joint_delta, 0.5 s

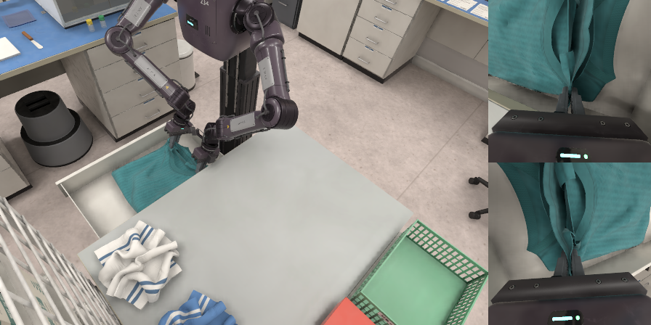R joints 62 2 -129 90 -53 -53 98, 318 -14 725, 41 -5 -91, 90 -12 42, 7. L joints 53 49 -123 106 -1 -49 16, 338 175 725, 42 -5 -91, -90 11 -42, 5. Torso joints 805. Base. Camera 859 778 1816, -50 -36 -79, -65 76 7

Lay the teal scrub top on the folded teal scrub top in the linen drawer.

R501502502503502506497511 L497503506502484502508513 B500500500
